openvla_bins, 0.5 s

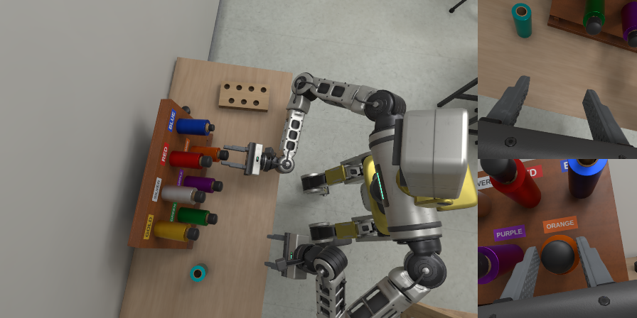R -44 -13 1095, -98 -16 -12, 14 -97 18, 45. L 91 261 907, -58 10 81, 11 -97 20, 64. Base. Camera 1228, 0 -23 -97

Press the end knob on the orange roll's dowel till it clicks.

149 130 123 124 150 124 103 128 128 128 128 128 128 149 128 128 128
